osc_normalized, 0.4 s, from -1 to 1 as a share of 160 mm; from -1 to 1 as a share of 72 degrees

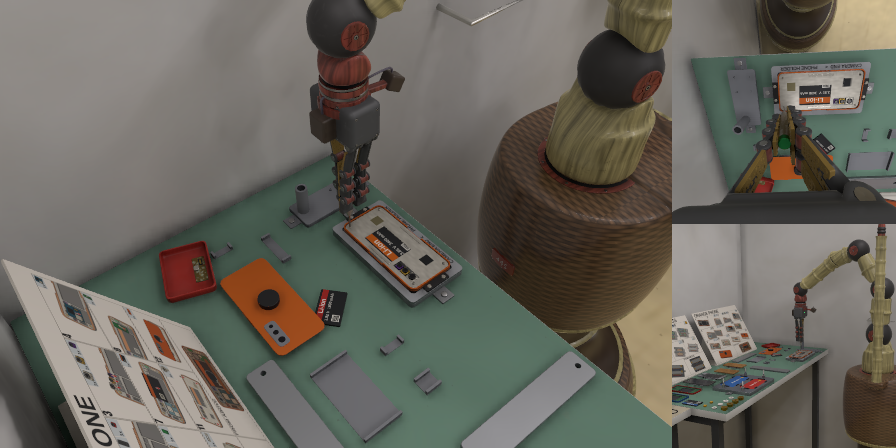R 511 -59 943, 0 0 -100, -12 99 0, 10. Base. Camera 843 512 1567, -33 -61 -72, -86 51 -4

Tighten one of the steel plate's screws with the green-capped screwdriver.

[-0.007, -0.009, -0.004, 0.005, 0.000, -0.474, 1.00, 0.000, 0.000, 0.000]
